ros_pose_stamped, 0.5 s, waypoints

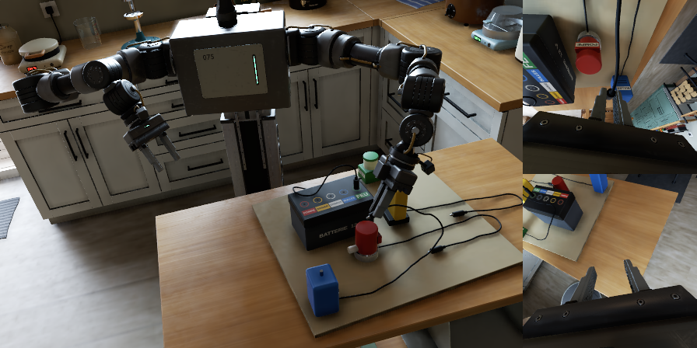R 477 -155 244, 38 50 -78, 79 -61 0, 50. L 661 377 188, 31 -44 -84, 95 21 24, 13. Base. Camera 1507 230 939, -80 -11 -59, -5 99 -12
right_pose: {position: {x: 0.4773, y: -0.1552, z: 0.2438}, orientation: {x: -0.845, y: -0.418, z: -0.298, w: 0.145}}
right_gripper: {position: 0.0499}
left_pose: {position: {x: 0.6611, y: 0.3770, z: 0.1884}, orientation: {x: 0.625, y: 0.729, z: -0.070, w: 0.272}}
left_gripper: {position: 0.0129}
base: {forward: 0.0000, left: 0.0000, turn_left: 0.000}

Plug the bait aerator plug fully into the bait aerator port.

right_pose: {position: {x: 0.4774, y: -0.1562, z: 0.2437}, orientation: {x: -0.845, y: -0.418, z: -0.299, w: 0.145}}
left_pose: {position: {x: 0.5938, y: 0.3366, z: 0.2184}, orientation: {x: 0.744, y: 0.642, z: 0.160, w: 0.091}}
left_gripper: {position: 0.0000}
